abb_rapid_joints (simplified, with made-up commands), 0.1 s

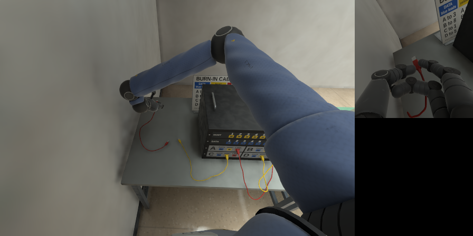R joints 92 12 -116 96 -82 -50 -42, 902 -57 1087, 72 -30 -63, -59 -74 -32, 0, tips 0 -6 169, 15 19 176, -15 -25 119. Torso joints 925. Base. Head -14 46. Camera 137 -21 1741, 67 -16 -73, -24 -97 0
MoveAbsJ [91.9,12.5,-116.4,95.6,-82.1,-49.6,-41.9], v10, fine, tool0;
g_MoveTo 0.0;
Set_thumb [0.0,-6.4,168.9];
Set_index [15.2,19.2,176.2];
Set_middle [-15.2,-25.1,118.9];
Set_torso [925.2];
Set_base [0.0,0.0,0.0];
Set_head [-13.7,46.2];

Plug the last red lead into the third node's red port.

MoveAbsJ [96.3,13.1,-116.8,101.1,-85.0,-47.3,-38.7], v300, fine, tool0;
Set_thumb [0.0,8.0,160.0];
Set_index [15.2,-1.2,168.4];
Set_middle [-15.2,-25.2,118.7];
Set_torso [928.2];
Set_base [0.1,0.1,0.0];
Set_head [-13.6,46.2];
